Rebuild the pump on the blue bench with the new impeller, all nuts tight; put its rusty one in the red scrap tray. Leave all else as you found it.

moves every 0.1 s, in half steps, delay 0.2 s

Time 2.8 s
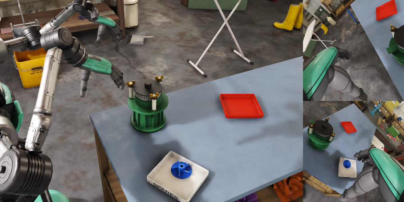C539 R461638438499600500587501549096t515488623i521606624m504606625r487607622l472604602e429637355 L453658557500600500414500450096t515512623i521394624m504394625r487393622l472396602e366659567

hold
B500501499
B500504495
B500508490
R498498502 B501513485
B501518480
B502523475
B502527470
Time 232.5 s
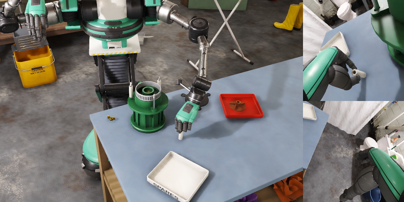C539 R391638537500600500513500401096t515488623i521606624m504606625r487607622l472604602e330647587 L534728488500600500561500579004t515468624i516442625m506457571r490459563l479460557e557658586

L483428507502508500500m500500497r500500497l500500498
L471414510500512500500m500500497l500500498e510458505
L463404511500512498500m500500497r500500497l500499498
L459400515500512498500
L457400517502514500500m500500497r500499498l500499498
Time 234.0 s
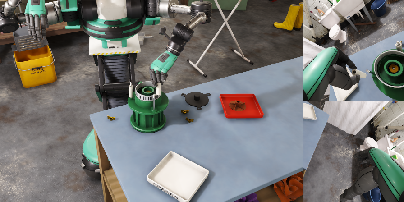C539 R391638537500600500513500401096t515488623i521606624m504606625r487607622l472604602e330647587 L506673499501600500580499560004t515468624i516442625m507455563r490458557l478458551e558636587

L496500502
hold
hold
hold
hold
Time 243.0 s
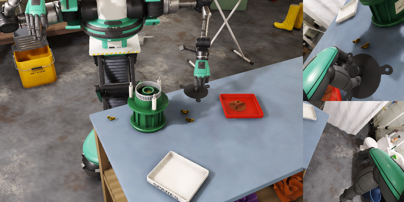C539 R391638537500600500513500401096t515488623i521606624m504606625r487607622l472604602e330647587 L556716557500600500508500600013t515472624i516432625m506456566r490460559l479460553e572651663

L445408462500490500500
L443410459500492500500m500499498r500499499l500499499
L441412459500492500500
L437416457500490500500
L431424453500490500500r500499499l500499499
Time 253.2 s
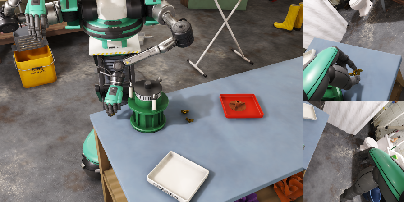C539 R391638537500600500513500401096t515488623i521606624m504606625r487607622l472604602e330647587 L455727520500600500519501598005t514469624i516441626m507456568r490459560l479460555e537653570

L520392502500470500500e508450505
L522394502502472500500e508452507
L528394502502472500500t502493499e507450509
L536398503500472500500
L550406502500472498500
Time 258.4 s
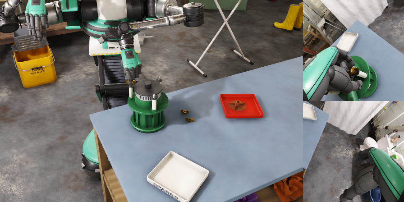C539 R391638537500600500513500401096t515488623i521606624m504606625r487607622l472604602e330647587 L474688524500600499469501595027t515483625i515424625m507457574r490459564l479461559e546635577

L505500542r500501501e515496511
L523500536i501505500e529502520
L538500523i500506500e534502527
L542500501i500505500
L540500479
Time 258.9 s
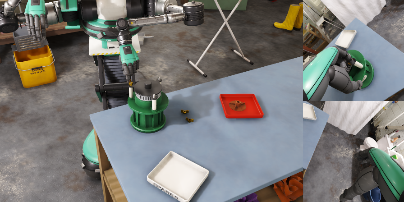C539 R391638537500600500513500401096t515488623i521606624m504606625r487607622l472604602e330647587 L475688532500600499469501595027t515483625i516424626m507457574r490460566l479461559e550634580

L527502464
L511502457
L489502459i498495500
L470502468i498493500
L457502485i499493500
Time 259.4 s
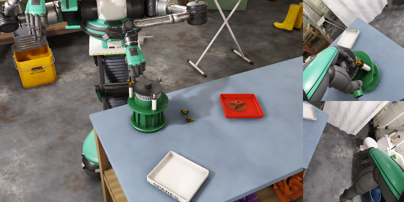C539 R391638538500600500513500401096t515488623i521606624m504606625r487607622l472604602e330647587 L480687526500600500468501595024t515483625i515430625m507457574r490460566l479461559e551635581

L455500507i500496500
L466498525i501499500e481488488
L481498539i502502500
L501500542i502505500
L521500538i502507500
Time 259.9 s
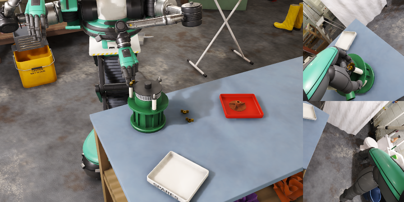C539 R391638537500600500513500401096t515488623i521606624m504606625r487607622l472604602e330647587 L472688528500600500468501595031t515483625i514417625m507457574r490460566l479461559e546634577

L536500521i500509500
L544498501
L540498481i499505499
L529502466
L509502459i499498500
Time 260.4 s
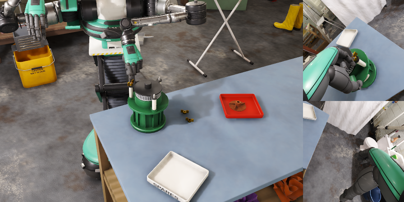C539 R391638538501600500513500401096t515488623i521606624m504606625r487607622l472604602e330647587 L479687531500600499469501595025t515483625i516429625m507457574r490460566l479461559e552635582

L487502459i498494501
L480502468i498492501
L483502483i499491501
Li500494501
Li501496501
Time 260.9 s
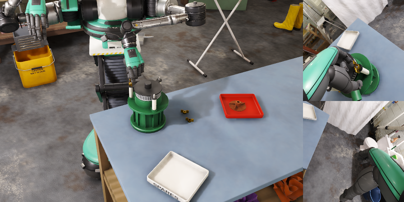C539 R391638537500600500513500401096t515488623i521606624m504606625r487607622l472604602e330647587 L478688524500600500468500595027t515483625i514425625m507457574r490460566l479461559e550635579

hold
hold
L496500498i501501500
L482500499
L465500505i501502500e473492482
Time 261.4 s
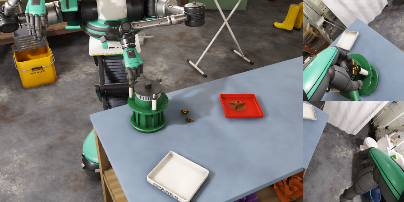C539 R391638537500600500513500401096t515488623i521606624m504606625r487607622l472604602e330647587 L478688524500600500468500595028t515483625i514421626m507457574r490460566l479461559e549635579

L464500519i502502500e479488486
L473498534i502503499
L495498542i502505499
L515498541
L534500527i500507500
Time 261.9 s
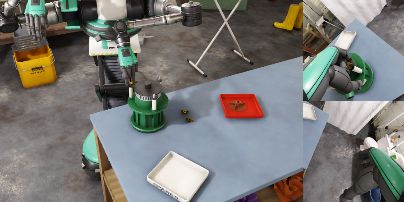C539 R391638537500600500513500401096t515488623i521606624m504606625r487607622l472604602e330647587 L472688529500600499468501595029t515483625i516420625m507457574r490460566l479461559e546634577

L543500509
L541500487i499505500
L532500470i498501500
L515502459i498498500
L495502456i498495500
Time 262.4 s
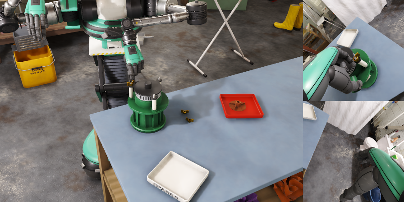C539 R391638538500600500513500401096t515488623i521606624m504606625r487607622l472604602e330647587 L480688530500600499469501595024t515483625i517431625m507457574r490460566l479461559e553635582

L475502466i498492500
L459502481i499491500e466492473
L456502503i500493501
L460500521
L477500536
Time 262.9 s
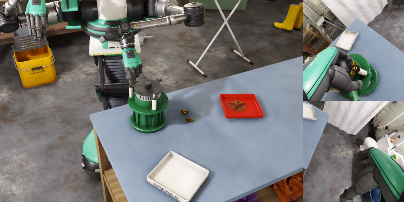C539 R391638537500600500513500401096t515488623i521606624m504606625r487607622l472604602e330647587 L475688524500600500468500595029t515483625i513421625m507457574r490460566l479461559e547634577

L497500544i502504500
L519500538i502507500
L534498525i501509500
L529482508502498500500i499508499
L519468493502494500500i499506499
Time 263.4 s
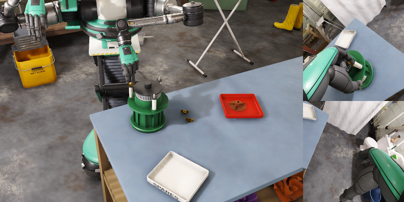C539 R390638537501600500513500401096t515488623i521606624m504606625r487607622l472604602e330647587 L474688532500600499469501595028t515483625i516422626m507457574r490460566l479461559e549635579

L510470471500486500500
L508482450500480500500i499499500e479484486
L506494446500478500500i499497500e473490482
L506498454500480500500
L504500474
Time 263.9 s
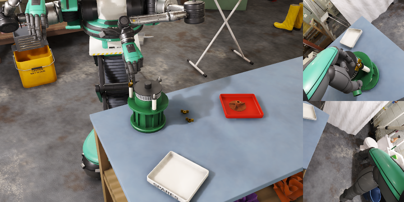C539 R391638537500600500513500401096t515488623i521606624m504606625r487607622l472604602e330647587 L478683524500600500458500591026t515483625i515427625m507457574r490460566l479461559e547632578

hold
hold
hold
hold
L500506500500498500500t500493500i500504501
